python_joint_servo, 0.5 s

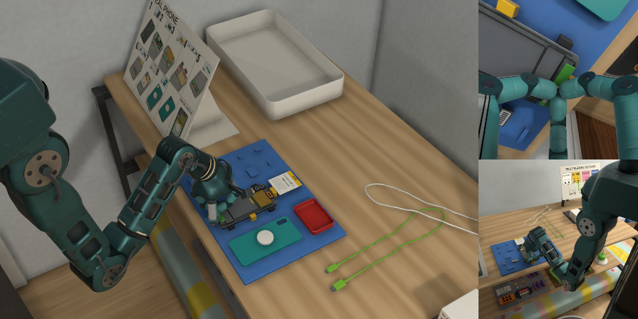R joints 12 2 124 -12 -88 -164, 411 -96 34, 0 1 -100, -85 53 0, 5, tips 0 -11 136, 9 5 137, -9 5 137. Torso joints 646. Base. Camera -262 -603 1041, 60 38 -70, 49 -87 -5
arm.servo_j([0.216, 0.028, 2.165, -0.215, -1.528, -2.858])
arm.gripper.move(0.005)
arm.move_thumb(0.000, -0.011, 0.136)
arm.move_index(0.009, 0.005, 0.137)
arm.move_middle(-0.009, 0.005, 0.137)
torso.move(0.646)
base.move(0.000, 0.000, 0.000)

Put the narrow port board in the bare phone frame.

arm.servo_j([0.215, 0.018, 2.151, -0.213, -1.503, -2.861])
arm.gripper.move(0.000)
arm.move_thumb(0.000, -0.009, 0.135)
arm.move_index(0.006, 0.003, 0.134)
arm.move_middle(-0.006, 0.003, 0.134)
